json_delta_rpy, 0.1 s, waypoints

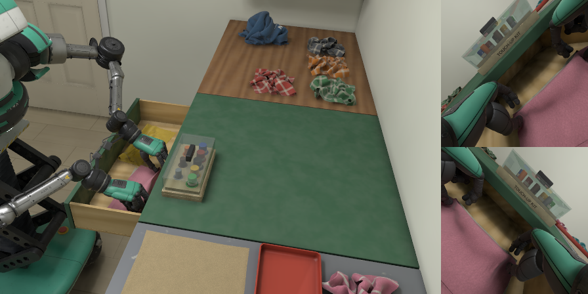R 553 -94 743, 30 1 -95, 93 21 29, 22, tips 15 29 125, 24 65 126, 7 65 125, -10 40 66, -21 39 59. L 561 98 742, 30 1 -95, -93 20 -30, 23, tips 15 -28 124, 24 -66 125, 7 -66 125, -10 -40 66, -21 -39 60. Base. Camera 907 -898 1643, -11 79 -60, 98 17 5

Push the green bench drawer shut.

{"right": {"position": {"x": 2.8, "y": 0.9, "z": 0.8}, "rotation": {"roll": -0.1, "pitch": -2.0, "yaw": 0.0}, "thumb": {"thumb_x": 0.2, "thumb_y": -0.8, "thumb_z": -0.6}, "index": {"index_x": 0.0, "index_y": -0.1, "index_z": 0.0}, "middle": {"middle_x": -0.3, "middle_y": 0.4, "middle_z": 0.2}, "ring": {"ring_x": 0.0, "ring_y": 0.0, "ring_z": 0.1}, "little": {"little_x": 0.8, "little_y": 0.1, "little_z": -0.4}}, "left": {"position": {"x": 1.8, "y": -0.1, "z": 0.8}, "rotation": {"roll": -0.1, "pitch": -2.0, "yaw": 0.0}, "grip": 0.25, "thumb": {"thumb_x": 0.0, "thumb_y": -0.1, "thumb_z": 0.0}, "index": {"index_x": 0.0, "index_y": 0.1, "index_z": 0.0}, "middle": {"middle_x": 0.0, "middle_y": 0.3, "middle_z": -0.5}, "ring": {"ring_x": -0.1, "ring_y": 0.1, "ring_z": -0.3}, "little": {"little_x": -0.5, "little_y": 0.0, "little_z": -0.6}}, "base": {"forward": 0.4, "left": 0.3, "turn_left": 0.0}}
